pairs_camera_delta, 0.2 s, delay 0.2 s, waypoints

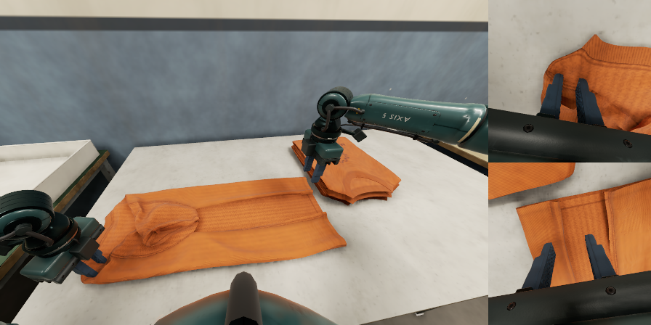R 203 32 492, 0 79 61, 15 61 -78, 40. L -356 248 389, 0 79 61, 6 -61 79, 18. Base. Head 0 38. Camera 1251, 0 -79 -61

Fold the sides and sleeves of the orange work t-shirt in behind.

R: position x=+0 y=+0 z=+0 | L: position x=+0 y=+3 z=+2 rotation rx=+0.5 ry=+0.1 rz=-0.2 grip=+1 | base forward=+0 left=+0 turn_left=+0.0
